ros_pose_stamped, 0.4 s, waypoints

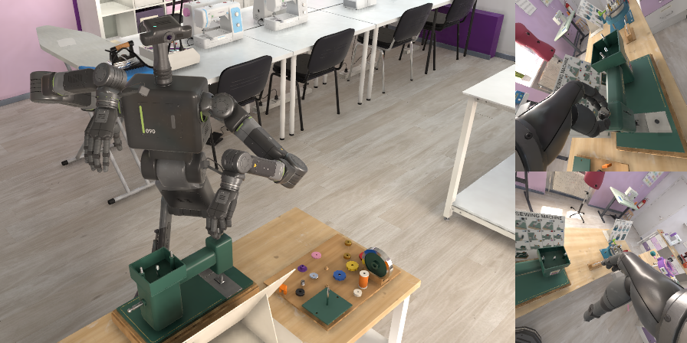R 504 9 534, 0 0 -100, 100 0 0, 96, tips 15 -12 123, 21 106 124, 4 106 125, -13 107 122, -28 104 102. L 460 293 272, 0 0 -100, -96 28 0, 22, tips 15 -27 124, 24 -63 126, 6 -64 125, -10 -43 56, -22 -42 51. Base. Camera 1722 621 1280, -84 -14 -52, -16 99 -1
right_pose: {position: {x: 0.5044, y: 0.0092, z: 0.5344}, orientation: {x: -0.707, y: -0.707, z: 0.000, w: 0.002}}
right_gripper: {position: 0.0960}
right_thumb: {thumb_x: 0.0150, thumb_y: -0.0121, thumb_z: 0.1231}
right_index: {index_x: 0.0211, index_y: 0.1056, index_z: 0.1242}
right_middle: {middle_x: 0.0040, middle_y: 0.1063, middle_z: 0.1253}
right_ring: {ring_x: -0.0125, ring_y: 0.1067, ring_z: 0.1216}
right_little: {little_x: -0.0281, little_y: 0.1044, little_z: 0.1022}
left_pose: {position: {x: 0.4603, y: 0.2930, z: 0.2719}, orientation: {x: -0.602, y: 0.799, z: -0.001, w: 0.000}}
left_gripper: {position: 0.0219}
left_thumb: {thumb_x: 0.0149, thumb_y: -0.0270, thumb_z: 0.1241}
left_index: {index_x: 0.0241, index_y: -0.0634, index_z: 0.1256}
left_middle: {middle_x: 0.0060, middle_y: -0.0644, middle_z: 0.1251}
left_ring: {ring_x: -0.0098, ring_y: -0.0430, ring_z: 0.0556}
left_little: {little_x: -0.0218, little_y: -0.0417, little_z: 0.0506}
base: {forward: 0.0000, left: 0.0000, turn_left: 0.000}

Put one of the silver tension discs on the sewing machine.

right_pose: {position: {x: 0.5044, y: 0.0094, z: 0.5344}, orientation: {x: -0.707, y: -0.707, z: 0.000, w: 0.001}}
right_thumb: {thumb_x: 0.0149, thumb_y: -0.0120, thumb_z: 0.1231}
left_pose: {position: {x: 0.4605, y: 0.2931, z: 0.2613}, orientation: {x: -0.602, y: 0.799, z: -0.001, w: 0.000}}
left_gripper: {position: 0.0072}
left_thumb: {thumb_x: 0.0161, thumb_y: -0.0381, thumb_z: 0.1213}
left_index: {index_x: 0.0230, index_y: -0.0576, index_z: 0.1240}
left_middle: {middle_x: 0.0056, middle_y: -0.0586, middle_z: 0.1231}
left_ring: {ring_x: -0.0099, ring_y: -0.0431, ring_z: 0.0552}
left_little: {little_x: -0.0212, little_y: -0.0413, little_z: 0.0515}
base: {forward: -0.0002, left: 0.0000, turn_left: 0.000}
